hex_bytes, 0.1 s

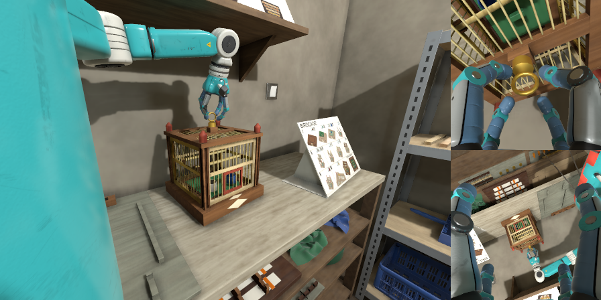R 355 -80 -92, -48 77 42, -71 -62 33, 126, tips 0 -73 123, 72 0 123, 0 72 123, -72 0 123. L -47 50 619, -20 94 28, -51 14 -85, 44, tips 0 29 123, 29 0 123, 0 -29 123, -29 0 123. Base. Head 55 16. Camera 355, 0 28 96, 100 0 0

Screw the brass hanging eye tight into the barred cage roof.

8008008008008008000008008008008008008008008008008008008007F77F47D883D78A801A75800800800800800800800800800800800800800800800800800
